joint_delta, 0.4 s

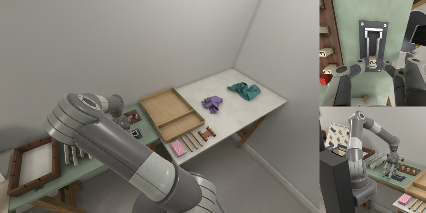R joints -49 52 -45 104 32 58 138, 566 138 906, -6 -1 -100, -99 -10 6, 14, tips 0 -20 175, 30 101 175, 0 17 177, -30 94 176. Torso joints 832. Camera 14 125 1702, 64 -27 -72, -39 -92 0

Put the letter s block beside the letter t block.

R501502502500503497499486t500506498i500503498m500492497r500500500
